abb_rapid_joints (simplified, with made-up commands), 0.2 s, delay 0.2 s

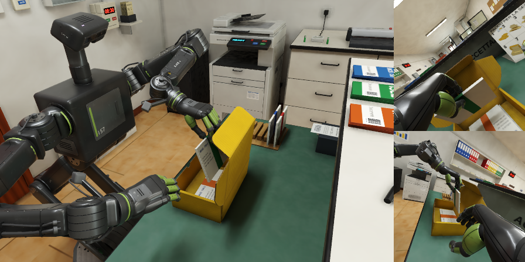R joints 88 70 -82 91 147 -63 -49, 461 -235 957, -11 51 -85, 44 79 42, 47, tips 15 16 124, 21 78 126, 4 78 125, -13 78 122, -27 81 109. L joints 121 22 -105 120 47 -78 102, 499 -3 1005, 47 -6 -88, -88 10 -47, 2, tips 16 -40 123, 23 -57 124, 4 -57 124, -12 -56 121, -27 -57 109. Torso joints 290. Base. Camera 798 -637 1460, -40 75 -52, 89 44 -5
T_ROB_R: MoveAbsJ [88.1,69.5,-82.4,91.2,147.4,-63.3,-48.6], v10, fine, tool0;
T_ROB_R: g_MoveTo 47.2;
T_ROB_R: Set_thumb [15.2,15.8,124.5];
T_ROB_R: Set_index [21.1,77.8,125.8];
T_ROB_R: Set_middle [4.5,78.1,125.5];
T_ROB_R: Set_ring [-12.7,78.5,121.7];
T_ROB_R: Set_little [-27.2,80.9,108.8];
T_ROB_L: MoveAbsJ [121.2,22.1,-105.0,119.8,47.1,-77.9,102.0], v10, fine, tool0;
T_ROB_L: g_MoveTo 1.7;
T_ROB_L: Set_thumb [16.0,-40.3,122.6];
T_ROB_L: Set_index [22.6,-57.3,124.2];
T_ROB_L: Set_middle [3.9,-56.8,124.1];
T_ROB_L: Set_ring [-12.3,-56.1,120.9];
T_ROB_L: Set_little [-27.4,-56.9,108.6];
Set_torso [289.7];
Set_base [0.0,0.0,0.0];

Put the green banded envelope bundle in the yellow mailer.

T_ROB_R: MoveAbsJ [88.1,69.5,-82.4,91.1,147.4,-63.3,-48.7], v10, fine, tool0;
T_ROB_R: g_MoveTo 47.7;
T_ROB_R: Set_thumb [15.3,15.5,124.5];
T_ROB_R: Set_index [21.2,78.4,125.8];
T_ROB_R: Set_middle [4.4,78.2,125.5];
T_ROB_R: Set_ring [-12.7,78.6,121.7];
T_ROB_R: Set_little [-27.2,80.7,108.8];
T_ROB_L: MoveAbsJ [118.1,21.6,-107.3,120.3,40.9,-78.5,104.7], v80, fine, tool0;
T_ROB_L: g_MoveTo 0.0;
T_ROB_L: Set_thumb [17.0,-65.3,110.6];
T_ROB_L: Set_index [20.1,-39.7,115.9];
T_ROB_L: Set_middle [4.5,-51.3,121.4];
T_ROB_L: Set_ring [-12.3,-54.1,120.9];
T_ROB_L: Set_little [-26.4,-55.9,108.6];
Set_base [-0.1,0.0,0.0];
